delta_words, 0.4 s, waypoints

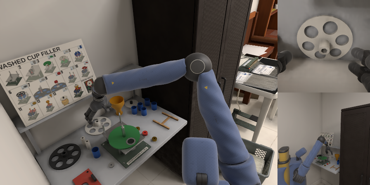R -321 719 896, -26 92 30, -73 1 -68, 107, tips 0 -70 177, 15 60 178, -15 59 178. Base. Camera 838, -5 54 84, 100 10 0

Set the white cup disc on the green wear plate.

R left 18 down 42 away 19 tipaway 3 ccw 1 tipleft 3 close 30t500514500i500481500m500482500 B500500500
